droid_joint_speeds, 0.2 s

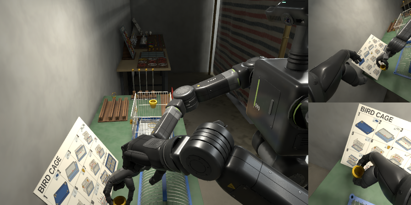R joints 70 -1 -92 61 32 -47 91, 588 150 98, 10 37 -92, 99 0 10, 40, tips 15 17 124, 23 72 125, 6 73 125, -10 43 56, -22 42 51. L joints 63 71 -41 106 98 -58 -11, 489 293 376, 26 -22 -94, -72 60 -35, 55, tips 15 -12 124, 24 -82 125, 6 -82 126, -10 -40 66, -21 -39 60. Torso joints 380. Base. Camera 454 698 752, 0 -90 -44, -100 1 -2

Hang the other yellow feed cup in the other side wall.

[0.16, 0.70, 0.13, 1.05, 0.05, -0.39, 0.05, 0.74, 0.000, 0.000, 0.000, 0.000, 0.000, 0.000, 0.000, 0.000, 0.000, 0.000, 0.000, 0.000, 0.000, 0.000, 0.000, 0.01, -0.01, 0.00, 0.01, -0.02, 0.00, 0.02, 0.42, 0.000, 0.000, 0.000, 0.000, 0.000, 0.000, 0.000, 0.000, 0.000, 0.000, 0.000, 0.000, 0.000, 0.000, 0.000, 0.000, 0.000, 0.000, 0.00]
